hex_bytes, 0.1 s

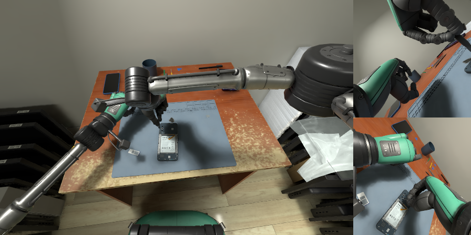R -68 407 294, 21 97 -14, -17 17 97, 0, tips 16 36 125, 21 47 122, 4 52 123, -9 33 67, -19 34 62. L -161 435 407, 24 63 74, -37 76 -53, 11, tips 17 -29 106, 18 -65 108, 7 -44 74, -10 -40 66, -21 -39 60. Base. Head 0 44. Camera 1257, 0 80 60, 100 0 0

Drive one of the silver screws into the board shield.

800800800815814873FFF800800800800800800800800800800800800800800800800800800800800800E24800800800800800800800800800800800800800800800800800800800800
